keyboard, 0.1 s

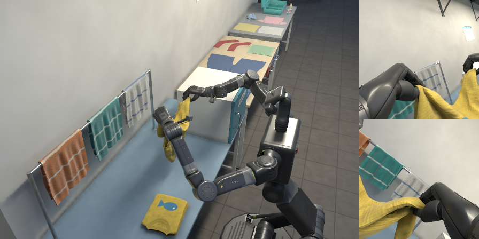R 21 974 1569, -60 78 17, -75 -62 21, 2, tips 15 36 125, 22 54 127, 2 54 128, -12 47 122, -28 49 109. L -93 908 1322, -6 65 76, 49 68 -55, 0, tips 12 -44 124, 22 -49 125, 4 -53 127, -13 -47 122, -28 -49 109. Base. Camera 1439, -1 58 82, 100 2 0

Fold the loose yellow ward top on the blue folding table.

R> f7 s4 q1 l1 x2 L> a2 r5 s3 k2 q3
